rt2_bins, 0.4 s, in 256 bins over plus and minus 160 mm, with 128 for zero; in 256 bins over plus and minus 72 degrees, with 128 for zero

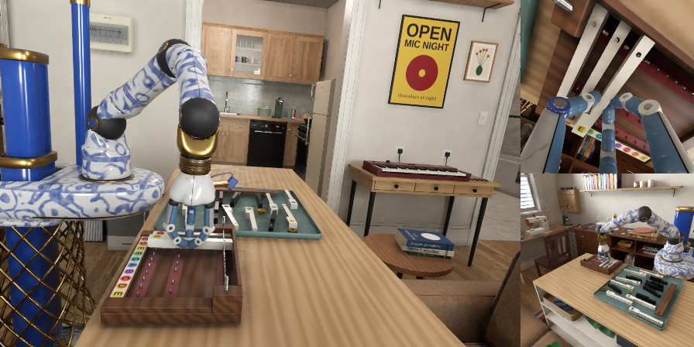R 346 -440 914, -4 8 -100, 1 -100 -8, 11, tips 0 -18 147, 8 7 145, -9 7 144. Base. Camera 383 -1099 1209, 14 97 -22, 99 -13 8

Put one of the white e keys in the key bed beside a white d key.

0 128 128 122 128 126 128 255 128 128 128 128 128 128 128 128 128 128 128 128
